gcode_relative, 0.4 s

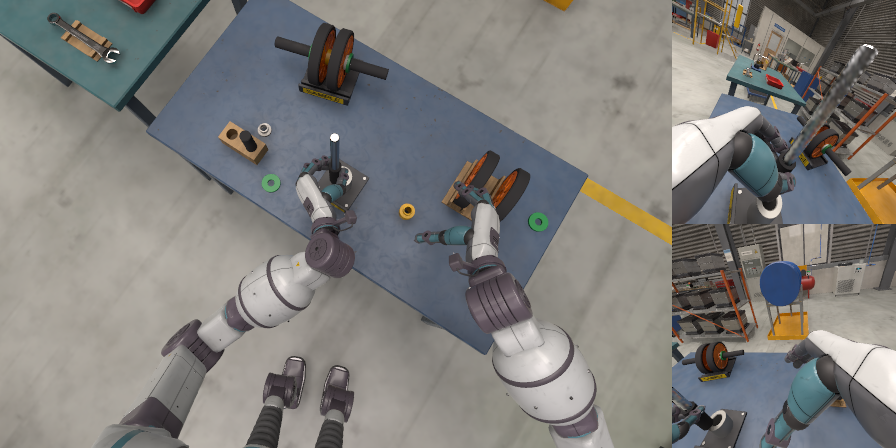R 630 -215 308, 29 55 -78, 88 -47 0, 119, tips 21 -14 152, 30 130 154, 6 130 155. L 718 44 193, 79 -28 -54, -34 -94 -1, 24, tips 22 -34 153, 30 -77 155, 5 -79 154. Camera 408 -39 1154, 18 5 -98, 21 -98 -1

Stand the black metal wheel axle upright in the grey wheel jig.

T1 G91 G1 X0.0 Y0.1 Z0.0
T2 G91 G1 X12.3 Y-8.9 Z-17.4 A0.0 B0.0 C0.0 S9.2
